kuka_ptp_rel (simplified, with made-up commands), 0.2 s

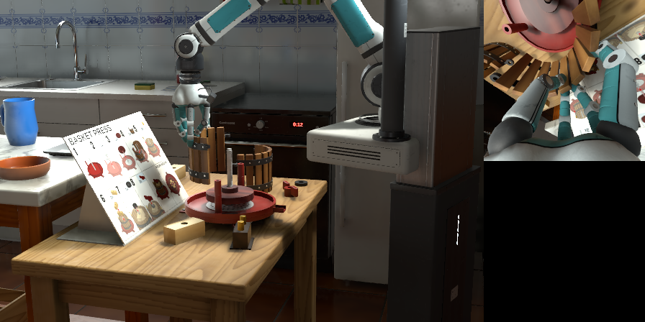R joints -29 23 103 0 53 6, 520 257 214, 1 0 -100, 91 40 1, 9, tips 0 -7 147, 66 -18 149, 7 13 151, -8 13 151, -66 -18 149. Torso joints 678. Base. Camera -782 1650 578, 61 -76 -23, -78 -62 -2

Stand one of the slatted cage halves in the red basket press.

PTP_REL {A1 -2.93, A2 0.72, A3 1.27, A4 0.14, A5 -1.89, A6 4.83}
GRIP(0.0)
